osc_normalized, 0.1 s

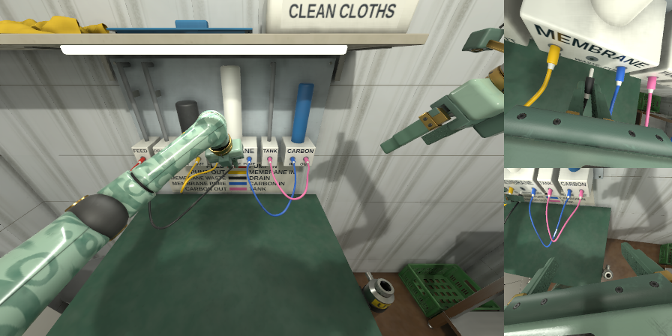R 426 -307 486, 52 20 -83, 34 -94 -1, 110. L 644 69 297, 52 -16 -84, -1 -98 18, 13. Base. Head 0 33. Camera 129 0 619, 84 0 -55, 0 -100 0

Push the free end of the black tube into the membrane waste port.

[0.000, 0.000, 0.000, 0.000, 0.000, 0.000, -1.00, 0.014, 0.004, 0.000, 0.000, 0.000, 0.000, 0.99, 0.000, 0.000, 0.000, 0.000, 0.000]
